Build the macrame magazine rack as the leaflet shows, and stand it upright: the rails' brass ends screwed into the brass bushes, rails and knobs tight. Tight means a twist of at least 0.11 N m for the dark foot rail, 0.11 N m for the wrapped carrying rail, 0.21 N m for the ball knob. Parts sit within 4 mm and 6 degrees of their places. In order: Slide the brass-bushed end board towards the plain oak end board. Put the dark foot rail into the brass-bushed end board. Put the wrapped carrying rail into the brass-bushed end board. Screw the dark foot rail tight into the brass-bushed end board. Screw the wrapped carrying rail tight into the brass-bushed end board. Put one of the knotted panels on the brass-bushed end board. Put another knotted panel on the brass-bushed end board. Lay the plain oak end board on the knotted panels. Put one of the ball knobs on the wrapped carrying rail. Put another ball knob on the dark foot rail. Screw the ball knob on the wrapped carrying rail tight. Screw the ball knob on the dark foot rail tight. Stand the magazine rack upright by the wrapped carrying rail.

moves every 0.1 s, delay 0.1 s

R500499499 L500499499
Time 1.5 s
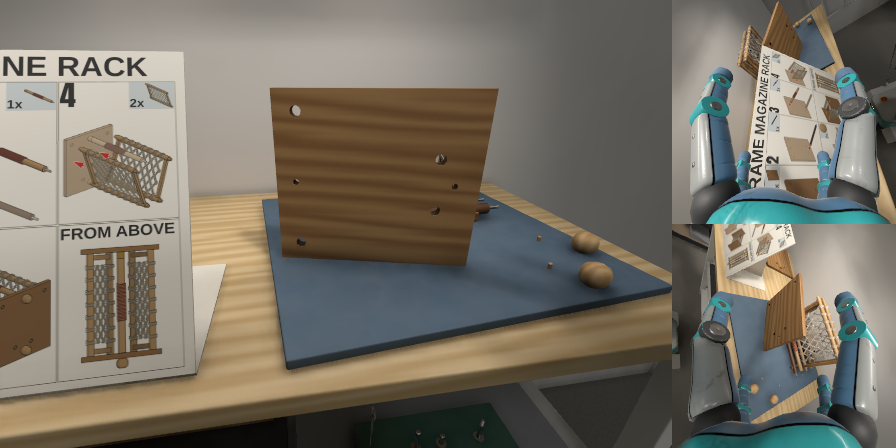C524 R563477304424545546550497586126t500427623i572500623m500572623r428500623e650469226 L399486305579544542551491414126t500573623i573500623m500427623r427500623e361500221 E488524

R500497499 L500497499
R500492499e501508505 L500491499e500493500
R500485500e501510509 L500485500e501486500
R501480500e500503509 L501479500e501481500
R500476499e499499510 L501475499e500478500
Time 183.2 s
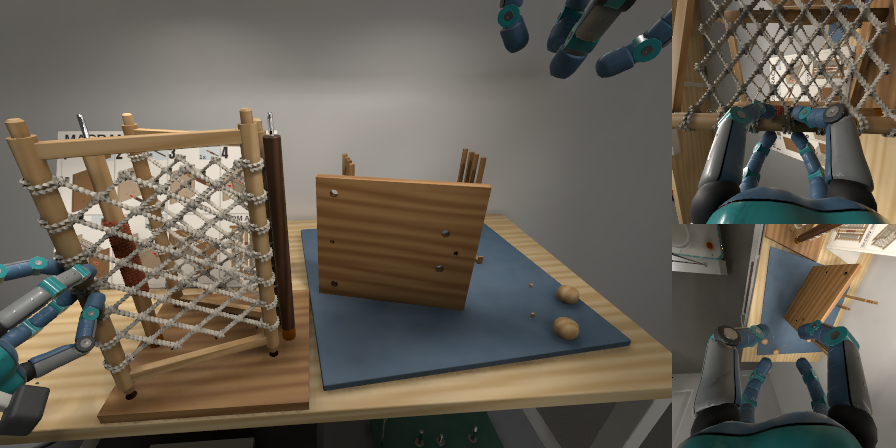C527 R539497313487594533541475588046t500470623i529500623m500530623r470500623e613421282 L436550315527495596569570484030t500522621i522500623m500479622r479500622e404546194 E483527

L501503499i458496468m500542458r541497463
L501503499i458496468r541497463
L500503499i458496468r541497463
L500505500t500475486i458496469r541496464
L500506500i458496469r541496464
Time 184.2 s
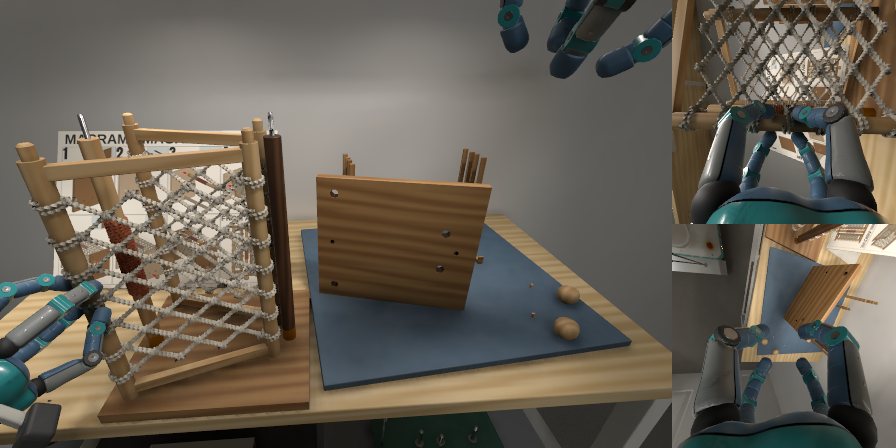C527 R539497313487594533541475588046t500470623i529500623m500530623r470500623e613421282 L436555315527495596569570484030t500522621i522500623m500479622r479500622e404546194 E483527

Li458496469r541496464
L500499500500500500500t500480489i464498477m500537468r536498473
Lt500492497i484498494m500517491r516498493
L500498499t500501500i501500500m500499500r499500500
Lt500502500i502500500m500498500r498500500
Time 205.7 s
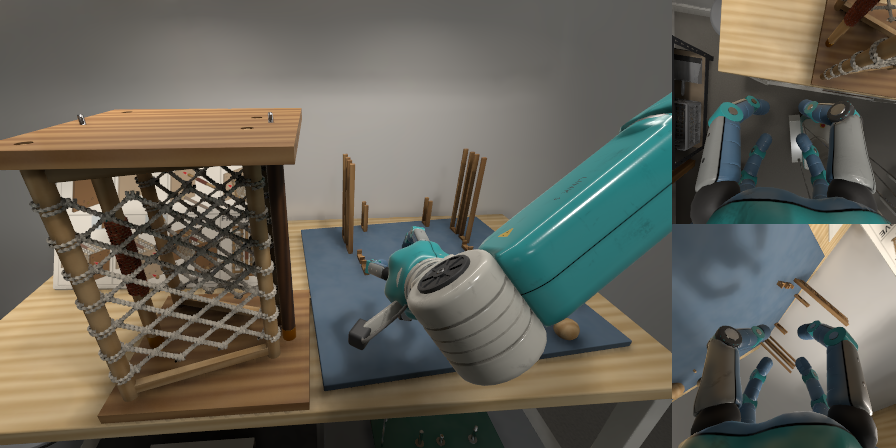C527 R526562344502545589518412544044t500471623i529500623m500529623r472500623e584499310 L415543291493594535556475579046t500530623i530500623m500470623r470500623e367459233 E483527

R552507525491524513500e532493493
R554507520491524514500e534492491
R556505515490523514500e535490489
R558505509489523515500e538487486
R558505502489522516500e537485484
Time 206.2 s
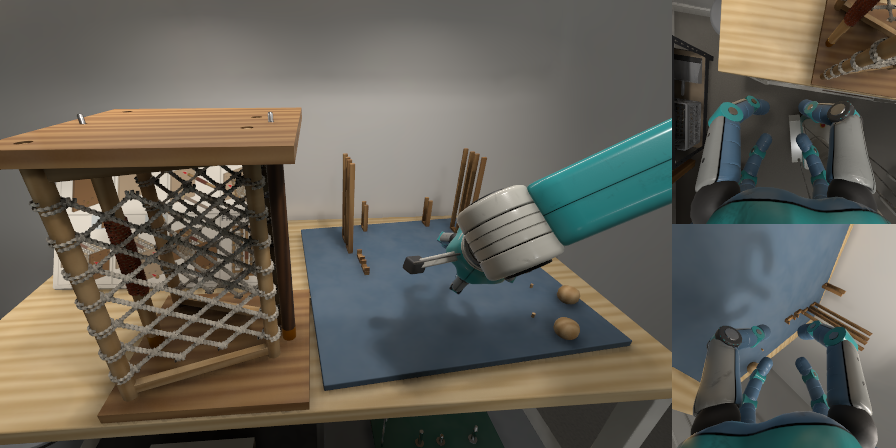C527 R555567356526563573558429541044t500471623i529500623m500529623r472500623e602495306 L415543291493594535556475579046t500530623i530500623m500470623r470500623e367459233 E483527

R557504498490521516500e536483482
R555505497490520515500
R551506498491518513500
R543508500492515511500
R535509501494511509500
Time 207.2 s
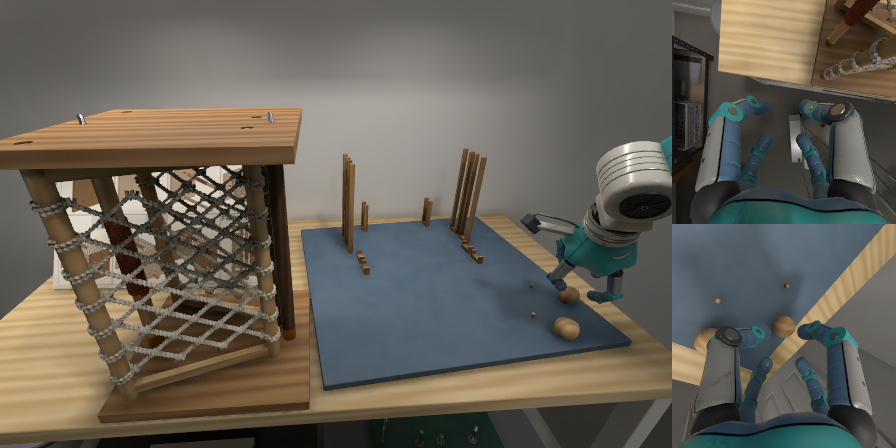C527 R597577357525589538594468513044t500471623i529500623m500529623r472500623e623487293 L415543291493594535556475579046t500530623i530500623m500470623r470500623e367459233 E483527

R502506502
R504514505
R505518507e491512505
R505518508e490511506
R504516507
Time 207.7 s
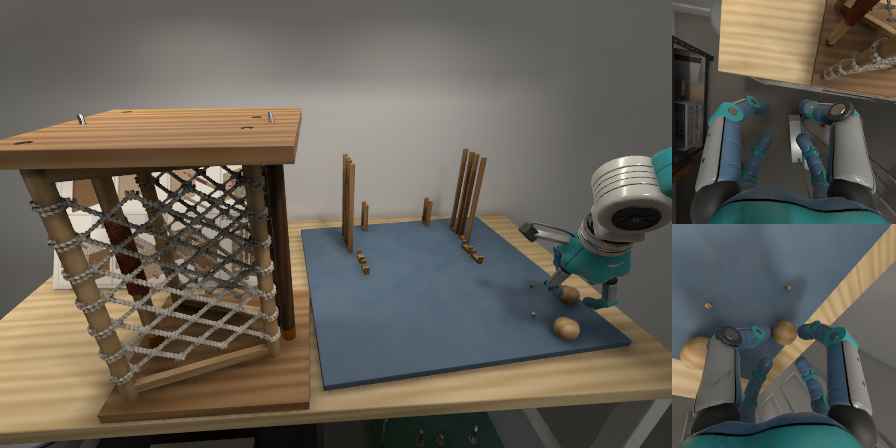C527 R599583359525589538594468513044t500471623i529500623m500529623r472500623e621490294 L415543291493593535556475579046t500530623i530500623m500470623r470500623e367459233 E483527

R504512505
R502506502
R501501500
hold
hold
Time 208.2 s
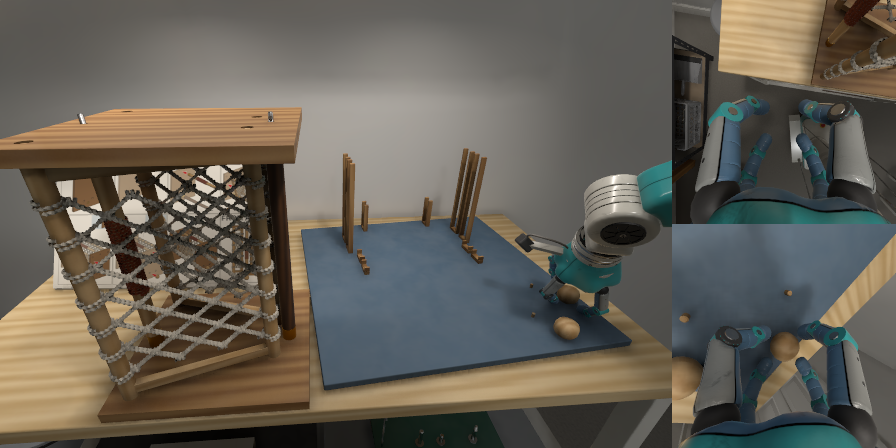C527 R600588361525589538594468514043t500472623i529500623m500529623r472500623e619494295 L415543291493593535556475579046t500530623i530500623m500470623r470500623e367459233 E483527

Rt500504500i495500500m500495500r505500500
hold
Rt500504500i495500500
Rt500504500i494500500m500495500r505500500
Rt500504500i494500499m500495500r505500500
Rt500504500i494500499m500495500r505500500
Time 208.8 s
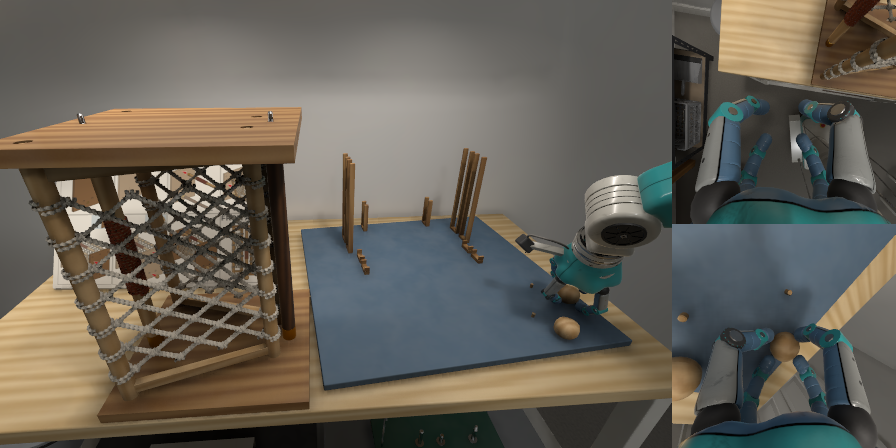C527 R600588361525589538594468514034t500477623i523500623m500524623r477500623e619494295 L415543291493594535556475579046t500530623i530500623m500470623r470500623e367459233 E483527

Rt500504500i497500500m500495500r505500500
Rt500504498i493500497m500493497r507500497
Rt500511494i481500490m500482490r518500490
Rt500518489i471500482m500472483r527500483
Rt500519489i471500481m500472482r528500482
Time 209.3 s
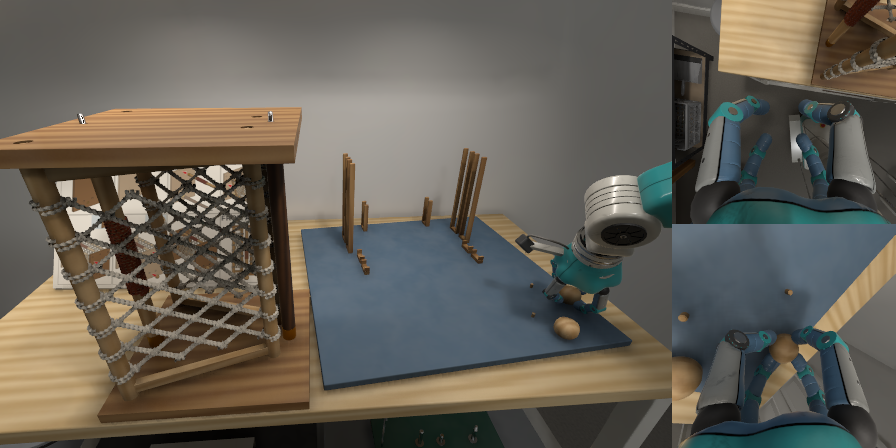C527 R600588361525589538594468514026t500480622i520500623m500520623r480500623e619494295 L415543291493594535556475579046t500530623i530500623m500470623r470500623e367459233 E483527

Ri471500482m500473483r527500483
Rt500518490
hold
hold
R500487499
R498475499500499500500
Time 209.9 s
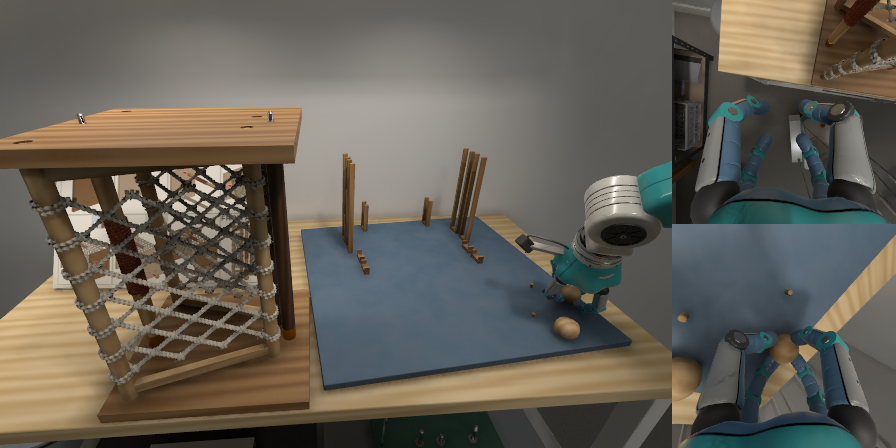C527 R600588361525589538594468514025t500481622i519500622m500519622r481500622e618494295 L415543291493594535556475579046t500530623i530500623m500470623r470500623e367459233 E483527

R490468500500497500500
R480466500499495500500
R467467500498493501500
R457468501497490501500e492484510
R452469500497488501500
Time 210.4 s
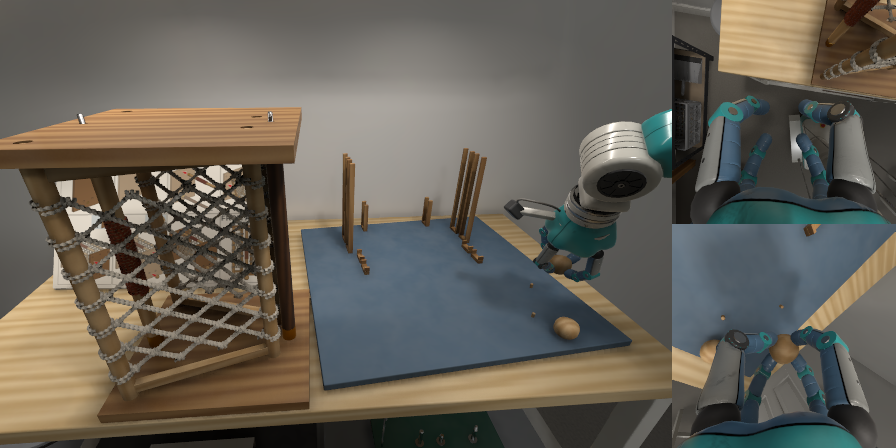C527 R589571361521590539592469523025t500481622i519500622m500519622r481500622e621486295 L415543291493594535556475579046t500530623i530500623m500470623r470500623e367459233 E483527

R449469500497488502500
R450469499497488502500
R450468499497488502500
R452467498498489501500e482488513
R451465497498489502500e479488514
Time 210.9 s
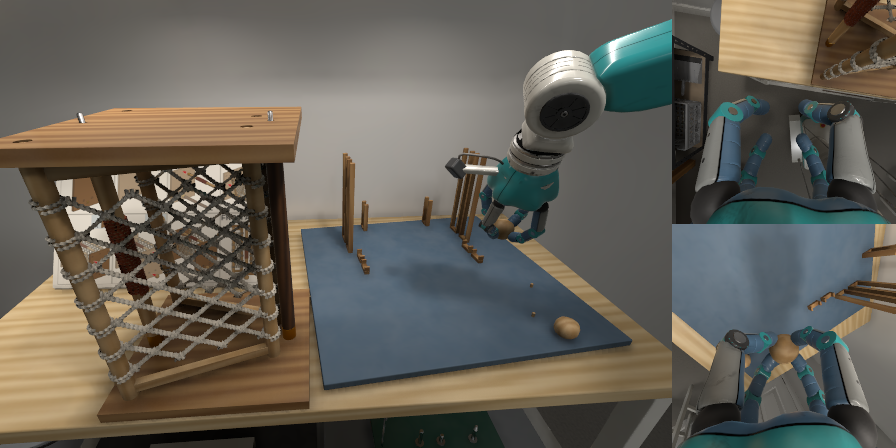C527 R562555361509592537585473545025t500481622i519500622m500519622r481500622e613480302 L415543291493593535556475579046t500530623i530500623m500470623r470500623e367459233 E483527

R453464496498490502500e479488513
R453464495499490502500e477489513
R453463495499490502500e477487512
R454462495499490502500
R456461494500490501500
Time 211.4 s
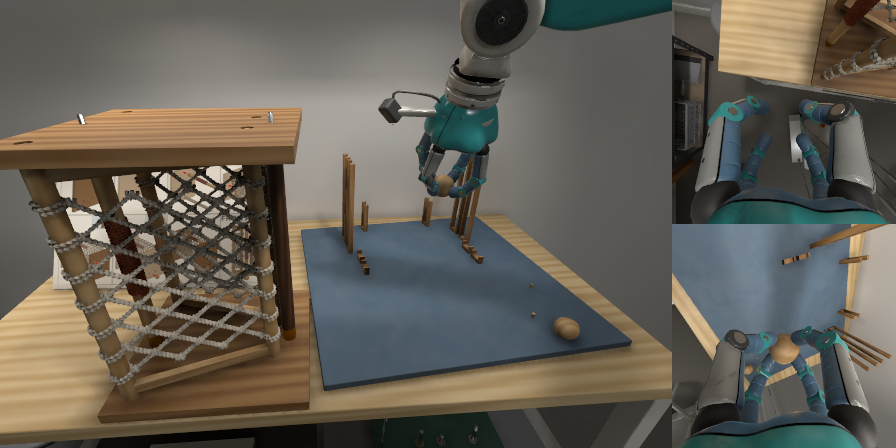C527 R536536359499593536576477561025t500481622i519500622m500519622r481500622e602473309 L415543291493594535556475579046t500530623i530500623m500470623r470500623e367459233 E483527

R456461493500491502500
R456461493500491502500
R456462493500491502500
R454463491500490501500e468484506
R453465490501490501500e464483505
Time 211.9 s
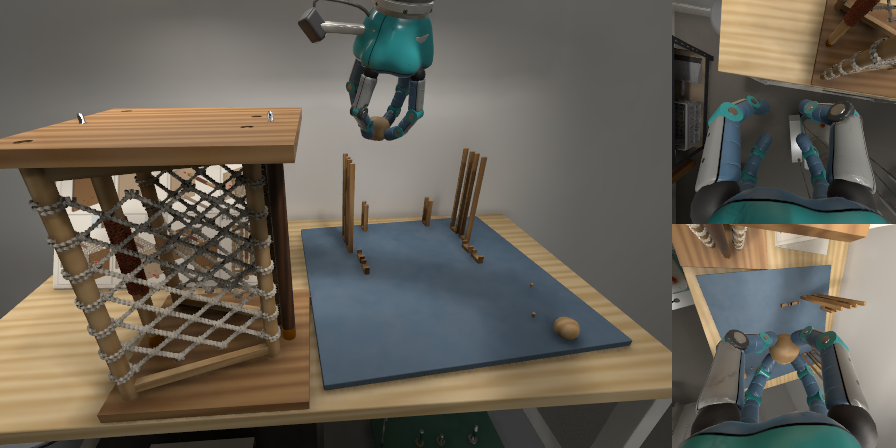C527 R511516356490593535564479574025t500481622i519500622m500519622r481500622e587466314 L415543291493593535556475579046t500530623i530500623m500470623r470500623e367459233 E483527

R451468490502490501500e462485503
R450472489502489501500
R448475488502488501500
R446478486502488501500
R445483485503488500500
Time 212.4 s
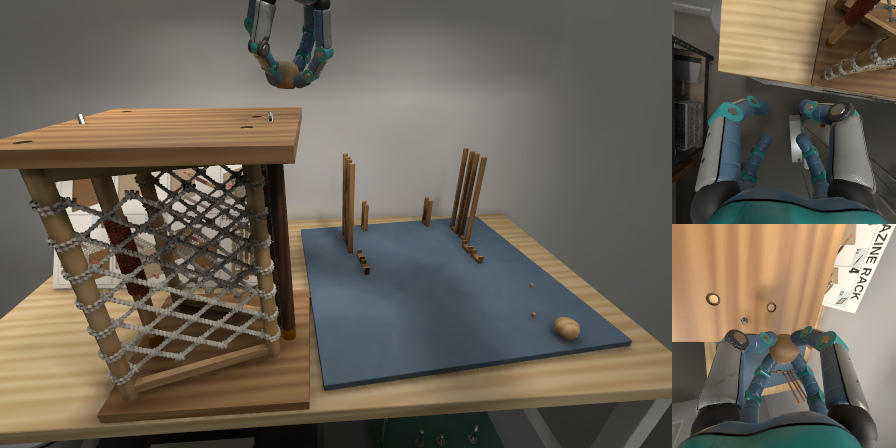C527 R483501350482592534548478585025t500481622i519500622m500519622r481500622e565459315 L415543291493594535556475579046t500530623i530500623m500470623r470500623e367459233 E483527

R445489484503487500500
R445494483504487500500e453495487
R445497483504487500500
R448500484504487499500m501473483
R452503485504488499500m501473483
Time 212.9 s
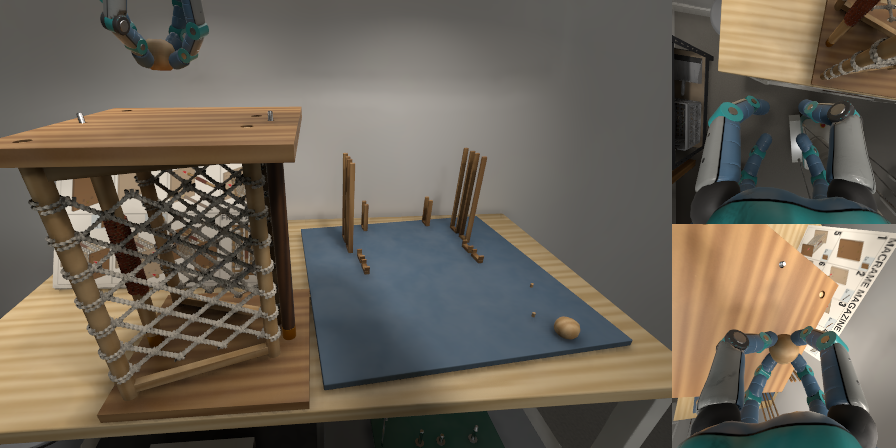C527 R453497342475591534526472593025t500481622i519500622m500519622r481500622e539456309 L415543291493594535556475579046t500530623i530500623m500470623r470500623e367459233 E483527

R460506488503490500500m501473483
R469509490503492500500m501473483
R479512493502495501500m501473483
R489512495501497501500m501473483
R496508498m501473483
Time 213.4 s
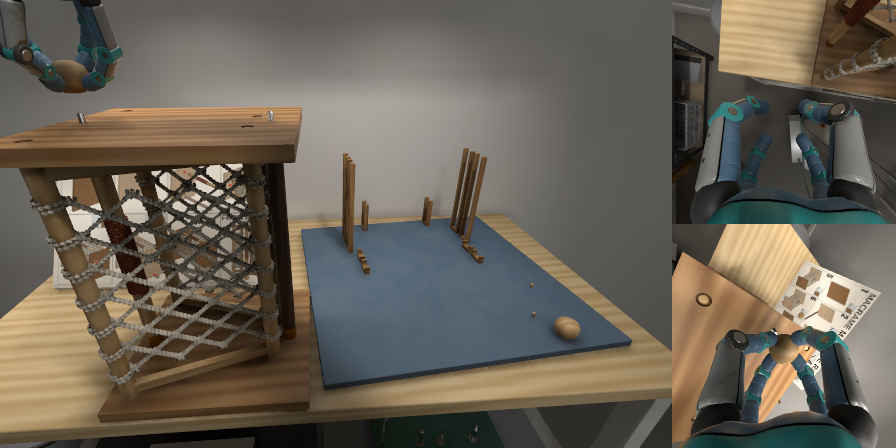C527 R435502337470589534512468594025t500481622i519500622m500519622r481500622e521460299 L415543291493593535556475579046t500530623i530500623m500470623r470500623e367459233 E483527

R499502499m502473483
Rm502473483
Rm502473483
Rm502473483
R501500500m502473483
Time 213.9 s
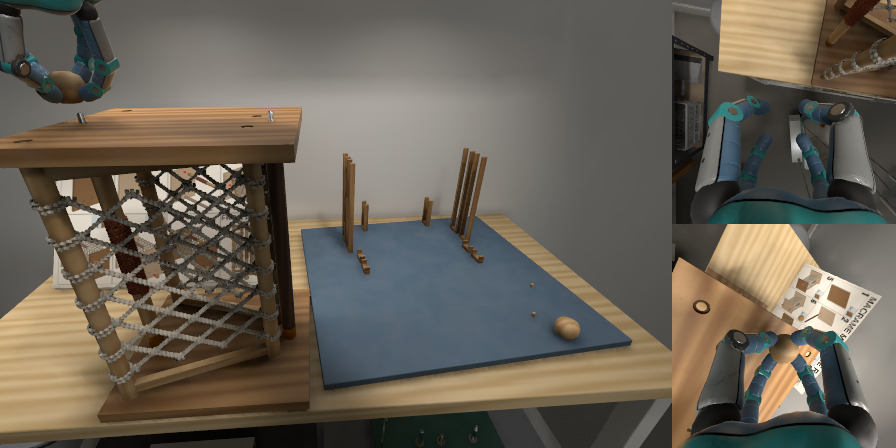C527 R434504337470589534511468594025t500481622i519500622m500519622r481500622e520462299 L415543291493594535556475579046t500530623i530500623m500470623r470500623e367459233 E483527

R501502501m502473483
R501503502m502473483
R501503501m502473483
R501504500m502473483
R501504500m502473483
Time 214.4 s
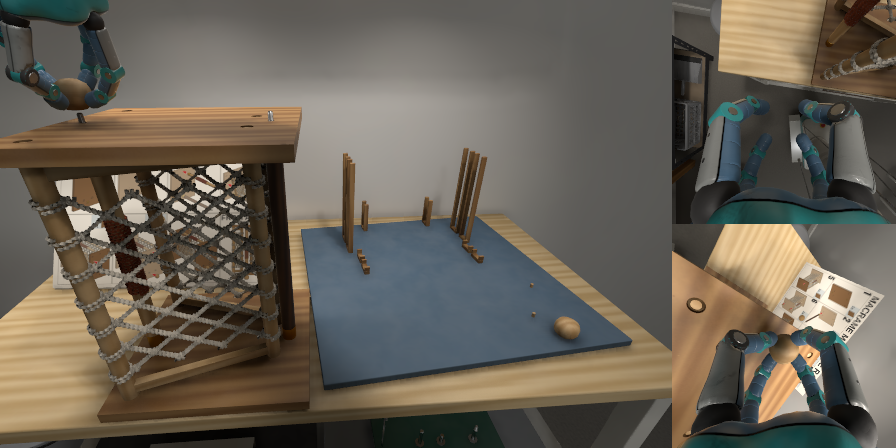C527 R434506338470589534511468594025t500481622i519500622m500519622r481500622e520463299 L415543291493594535556475579046t500530623i530500623m500470623r470500623e367459233 E483527

R500503500m502473483
R500503499500500499500m502473483
R500505499m502473483
R500506500m502473483
Rm502473484
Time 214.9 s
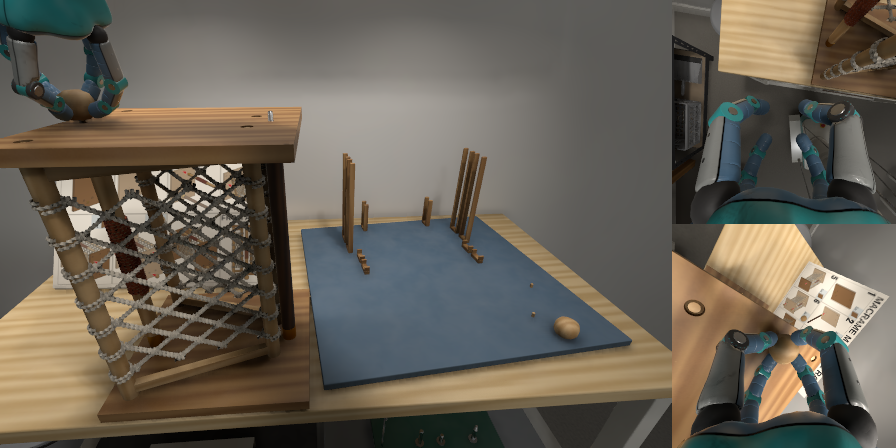C527 R434508338470589534511468594025t500481622i519500623m500519622r482500622e520464299 L415543291493594535556475579046t500530623i530500623m500470623r470500623e367459233 E483527

Rm502473483r526500484
Rm502473483
Rm502473483
R500499500m502473483
Rm502473483
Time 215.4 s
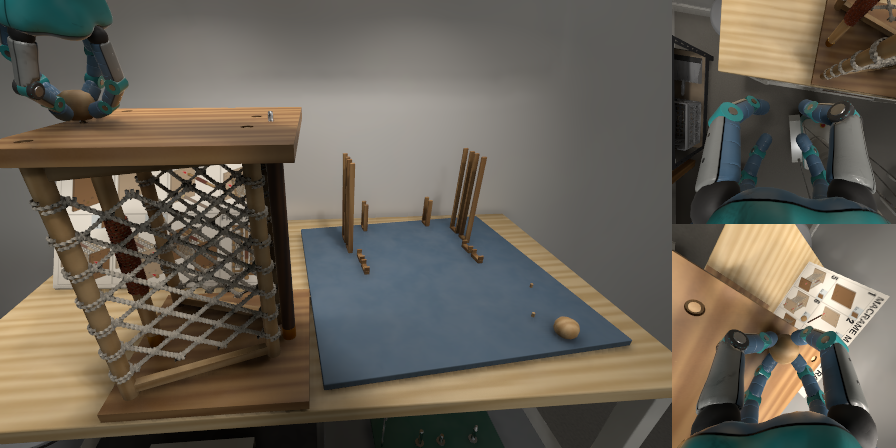C527 R434508338470589534511468594025t500481622i519500623m500519622r482500622e519464299 L415543291493593535556475579046t500530623i530500623m500470623r470500623e367459233 E483527

Ri471500481m502473483
Rm502473483
R500499499500500500500m503473483
Rm503473483
Rm503473483
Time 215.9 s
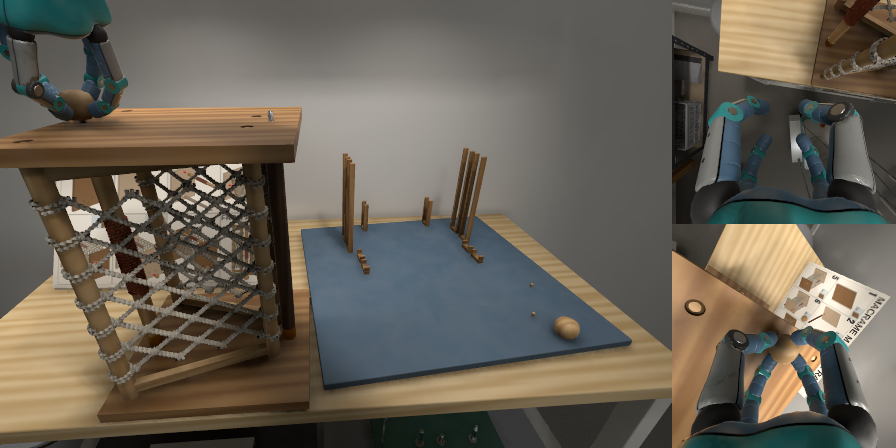C527 R434508338471590533510468594025t500481622i519500623m500519622r482500622e519464299 L415543291493594535556475579046t500530623i530500623m500470623r470500623e367459233 E483527

Rm503473483
Rt500517491i472500482m502474484r525500485
Rt500508496i485500493m501486494r513500494
R501501500501500501500t500499500i500500501m500500501r500500501
Rt500498500i501500500m500501500r499500500
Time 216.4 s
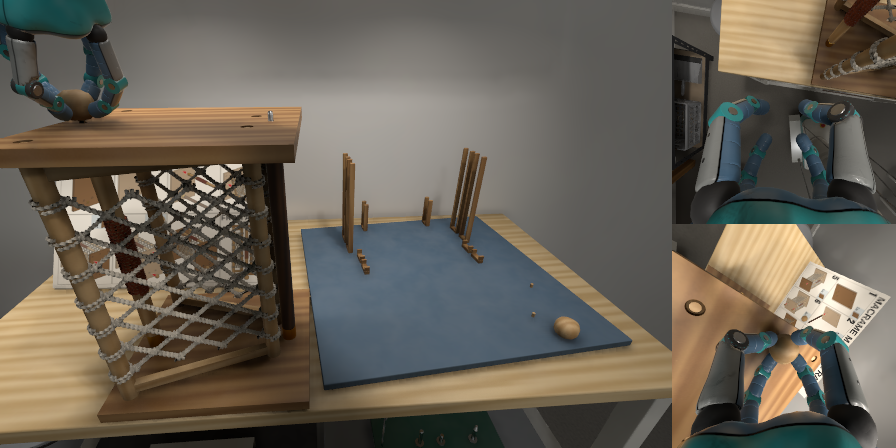C527 R434508338471590533510468594026t500481622i520500623m500520623r481500622e519464299 L415543291493593535556475579046t500530623i530500623m500470623r470500623e367459233 E483527

Rt500498500i502500500m500502500r498500500
Rt500497500i503500499m500503499r497500499
R500500500t500495500i505500499m500505499r494500500
Rt500495501i505500500m500505500r494500501
hold
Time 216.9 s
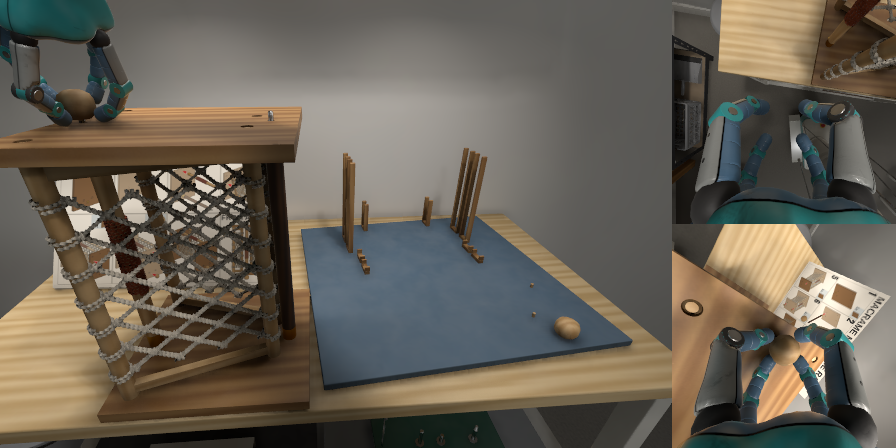C527 R434509338470589534511468594035t500476622i525500623m500524622r476500622e520465299 L415543291493594535556475579046t500530623i530500623m500470623r470500623e367459233 E483527

Rt500497501
Rt500496501
Rr498500501
Rt500496502
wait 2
R500499499t500496501
hold
Rt500496501m500501501r499500500
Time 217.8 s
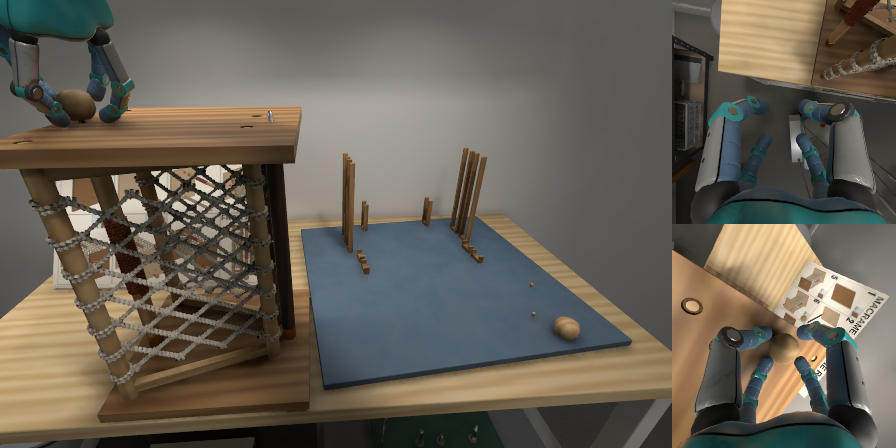C527 R434508338470589534511468594041t500473623i528500623m500527623r473500623e520464299 L415543291493594535556475579046t500530623i530500623m500470623r470500623e367459233 E483527

R502493495t500495501i501500500m500502501r499500500 L498493503499496500500
R506482491 L496483509497492498500
R514473490500499499500t500499500m500501500 L495472515496487496500
R523470491499495498500t500502500 L494465519496482495500
R537476494499488496500t500503499 L495460524495477494500
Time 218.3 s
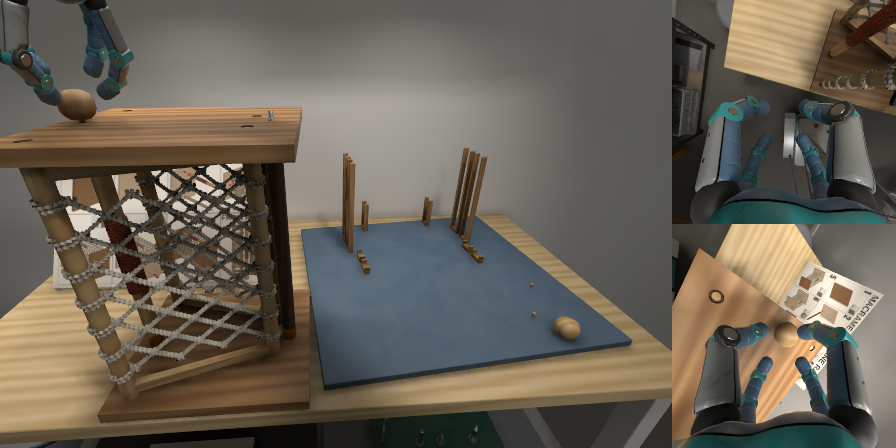C527 R439501335471590533509468594046t500469624i529500623m500529624r472500623e524461302 L413535296492595529542477588046t500530623i530500623m500470623r470500623e368456234 E483527

R551485499498482494500 L498455530494472493500
R560494504498478492500e555497523 L504453535494467493500e521483525
R562499506498476491500e555499518 L511455538495463493500e528483531
R561506505498477492500e554505514 L519458539496461493500e534486535
R560511504498479493500 L524462539496460493500e540490538
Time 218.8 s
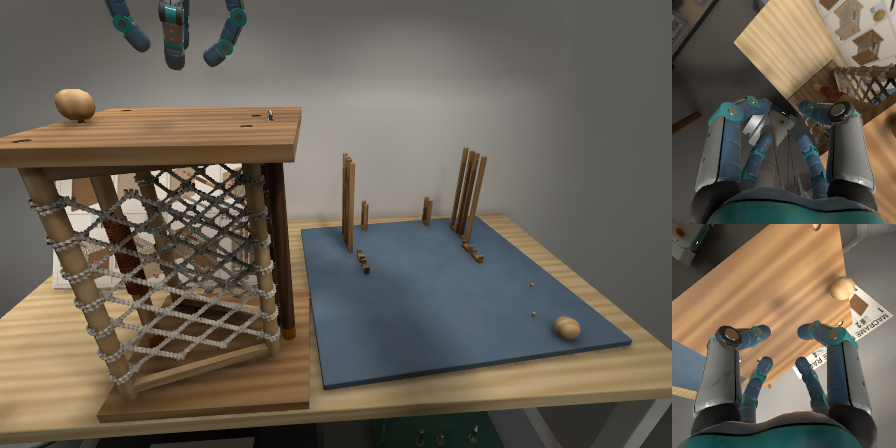C527 R467496335472594521471471591044t500471623i529500623m500529623r472500623e550457313 L415512314491599514482485597046t500530623i530500623m500470623r470500623e378447244 E483527

R560517504499480493500 L528467538496463494500
R558521504499482494500 L530473535496466495500
R555525504500483496500 L528480531497470495500
R554528503500484497500 L525487527497475495500
R553530502500485497500 L519496520498481497500
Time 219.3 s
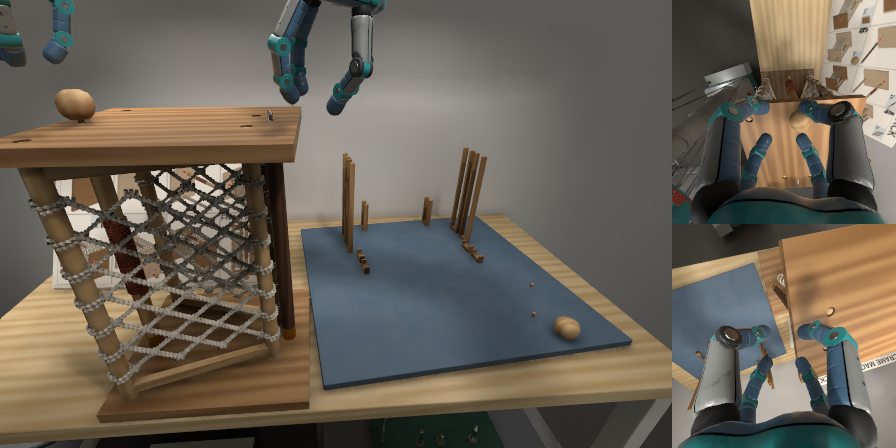C527 R499508338476597511438476575044t500472623i529500623m500529623r472500623e578464315 L430498333497600502426497567046t500530623i530500623m500470623r470500623e401444263 E483527

R552531503501486496500e543511489 L512505512499488499500
R551532503501486497500 L505508505500494499500
R550532502501486497500 L501504501
R551533501501485496500
R551533502501485496500
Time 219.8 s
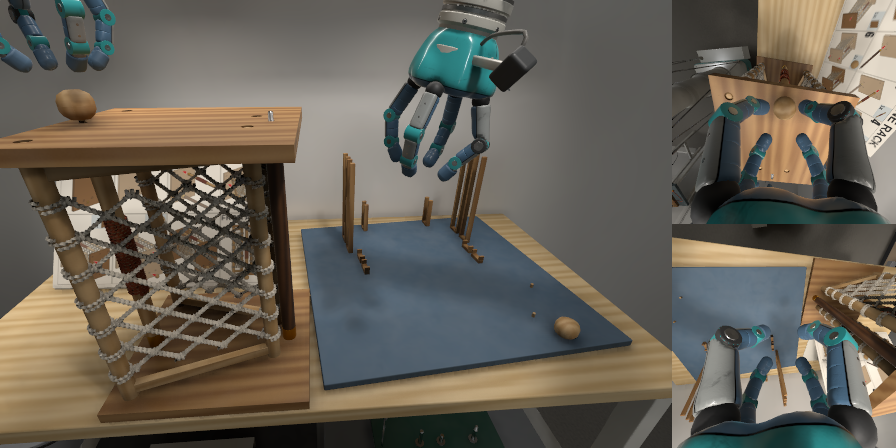C527 R527526340480598506419480555044t500472623i529500623m500529623r472500623e603472309 L435500338500600499416500555046t500530623i530500623m500470623r470500623e412448269 E483527

R550533502500485496500
R551534502500484496500
R550535501501484495500
R550535500501484495500e520504484
R549535500500483495500e515504487
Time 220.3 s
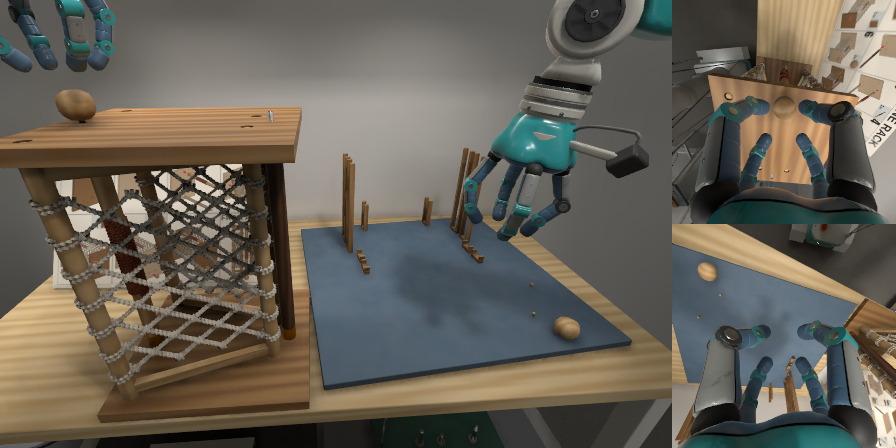C527 R554546341487599502405487529044t500472623i529500623m500529623r472500623e618477299 L435500338500600500416500555046t500530623i530500623m500470623r470500623e411448269 E483527

R548535501500483494500e513506488
R546535500501483494500e510508490
R543535500501484495500
R537532500501487496500
R530529499501490496500 L500499499
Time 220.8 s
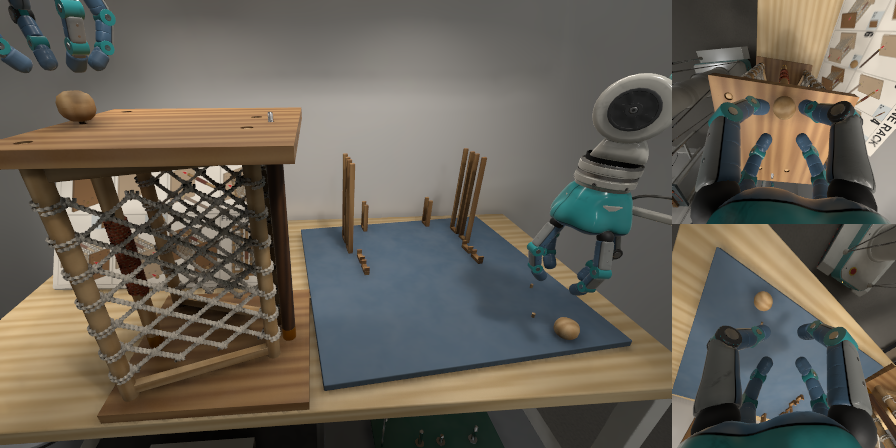C527 R580566341496600500400496499044t500472623i529500623m500529623r472500623e625480293 L435500338500600500416500555046t500530623i530500623m500470623r470500623e411448269 E483527

R521524499500493497500
R512520499500495498500
R506512499
R502504499
hold
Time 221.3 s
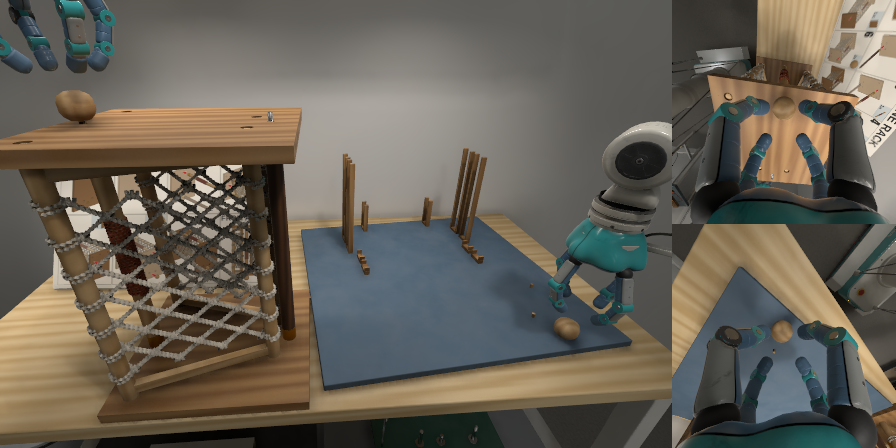C527 R588577341500600500401500489044t500472623i529500623m500529623r472500623e625486291 L435500338500600500416500555046t500530623i530500623m500470623r470500623e411448269 E483527

hold
R500500500
R499506502
R498514503
R498519502
R500520501
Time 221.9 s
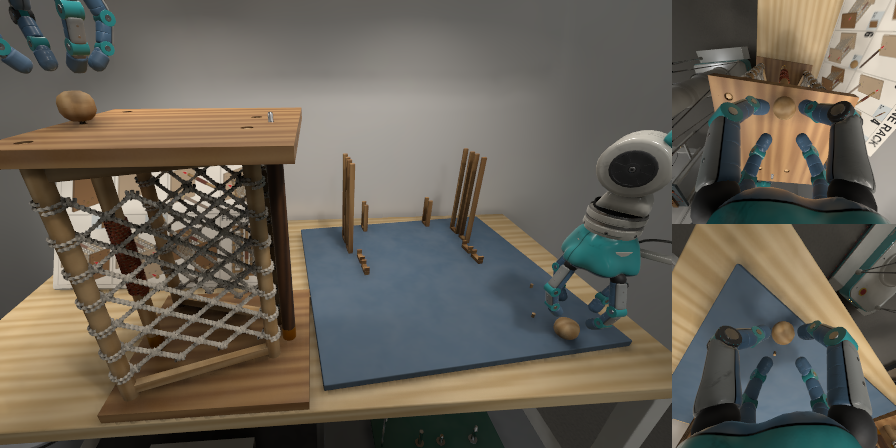C527 R587580342500600500401500489044t500472623i529500623m500529623r472500623e623488292 L435500338500600500416500555046t500530623i530500623m500470623r470500623e411448269 E483527

R500517500
R500513499
R500507500501499500500
hold
hold
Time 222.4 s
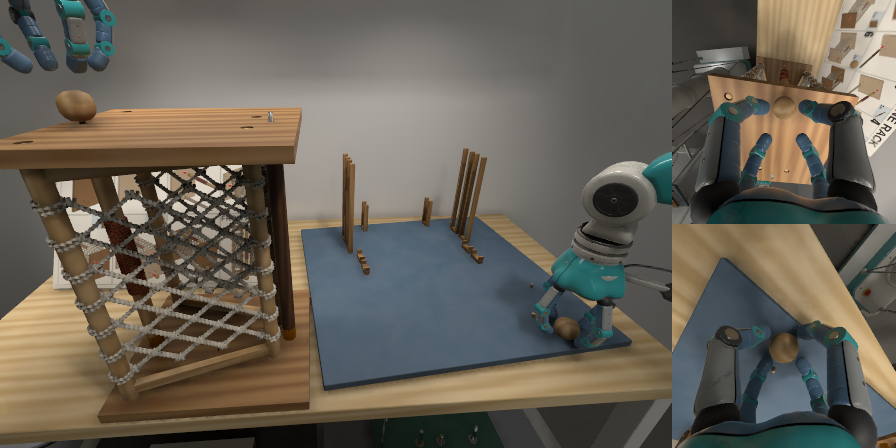C527 R587589343500600500401500489044t500472623i529500623m500529623r472500623e621494293 L435500338500600500416500555046t500530623i530500623m500470623r470500623e411448269 E483527

hold
Rt500505500i495500500m500494500r506500500 L500505499m500499500
L501512499
Rt500505500i495500500m500494500r506500500 L500517499
Rt500505500i495500500m500494500r506500500 L500516499
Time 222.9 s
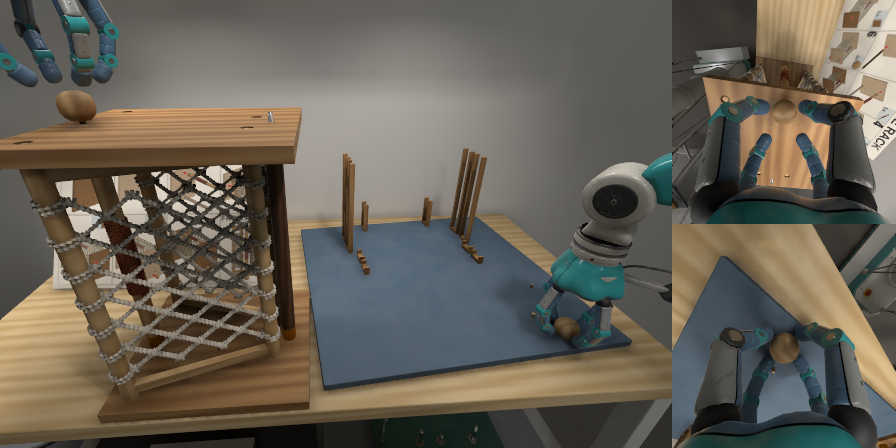C527 R587589343500600501401500488035t500476623i525500623m500524624r476500624e621494293 L435504338500600500416500555047t500530623i530500623m500470623r470500623e411449269 E483527

Rt500505500i495500500m500494500r506500500 L500514499
Rt500505500i495500500m500494500r506500500 L501510499
Rt500501500i498500499m500497499r503500499 L501505499
Rt500509496i487500494m500486493r514500493
Rt500516491i476500486m500475485r525500485
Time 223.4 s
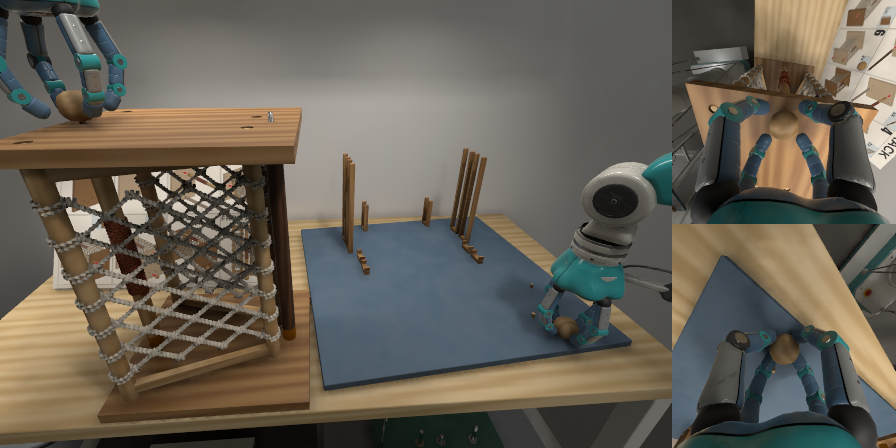C527 R587589343500600501401500488028t500479624i522500624m500521624r480500624e621494293 L435510338500600499417500555047t500530623i530500623m500470623r470500623e410452270 E483527

Rt500521487i470500481m500470480r530500480
Ri471500483m500472482r528500482
Rt500519489i472500483
hold
hold
R500486499 Lt500495500i495500500m500506500r506500500
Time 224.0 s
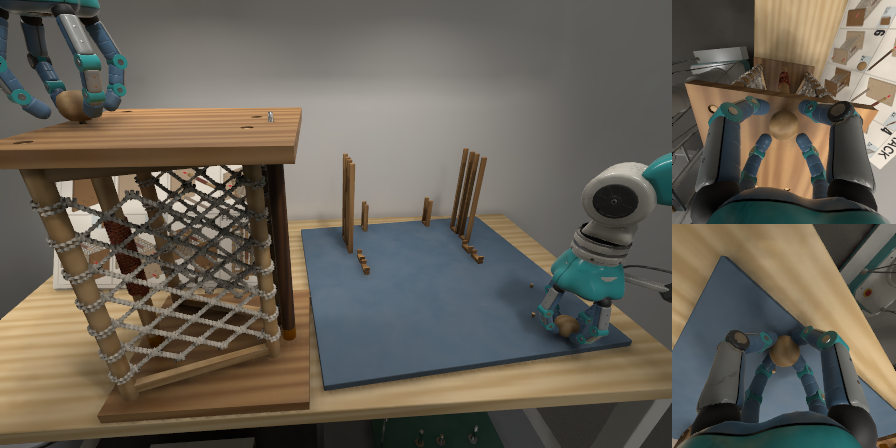C527 R587589343500600501401500488024t500481622i520500622m500518622r483500622e621494293 L435510338500600500416500555047t500530623i530500623m500470623r470500623e410453270 E483527

R499474499500499500500
R492466500499494500500 Lt500495500i495500500m500506500r506500500
R481464499498487499500e499481506 Lt500495500i495500500m500506500r506500500
R468463499498477499500e491484512 Lt500495500i495500500m500506500r506500500
R458464498497470499500e484489516 Lt500495500i495500500m500506500r506500500
